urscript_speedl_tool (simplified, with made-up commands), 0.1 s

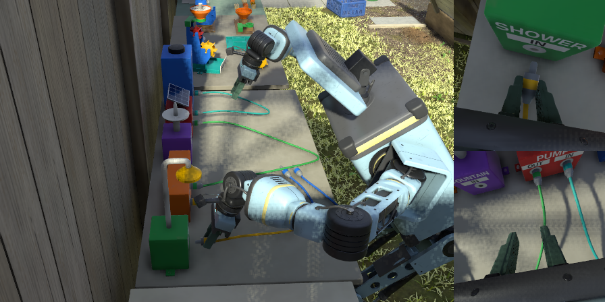R 26 812 1656, -43 90 -2, -4 1 100, 32. L -54 949 1028, -42 91 -1, -5 -1 100, 19. Base. Camera 1802, 0 54 84, 100 0 0

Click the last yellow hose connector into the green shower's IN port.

right: speedl(in_tool([0.000, 0.000, 0.000, 0.00, 0.00, 0.00]), a=5)
right: rq_move(180)
left: speedl(in_tool([0.047, -0.005, 0.027, 0.00, 0.00, 0.00]), a=5)
left: rq_move(254)
set_base([0.000, 0.000, 0.00])
